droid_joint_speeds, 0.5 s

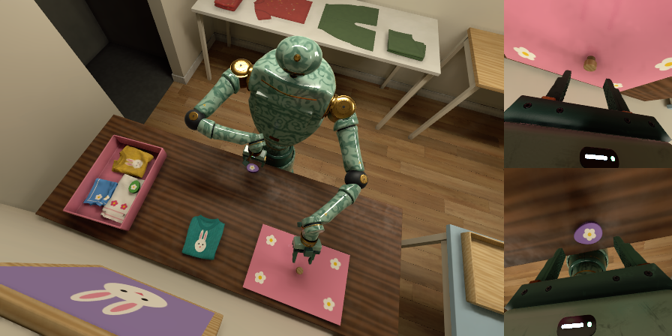R joints 88 22 -99 124 106 -102 129, 328 -47 86, 0 0 -100, 10 -100 0, 90. L joints 69 39 -63 73 62 -80 -104, 684 347 99, 54 19 -82, -34 94 0, 61. Torso joints 311. Base. Camera 827 116 1124, -40 -14 -90, -41 91 5

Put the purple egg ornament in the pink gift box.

[-0.15, -0.01, -0.06, -0.07, -0.20, 0.06, -0.06, 0.21, -0.01, -0.10, -0.01, -0.25, -0.07, 0.19, -0.16, 0.47, 0.000, 0.000, 0.000, 0.000]
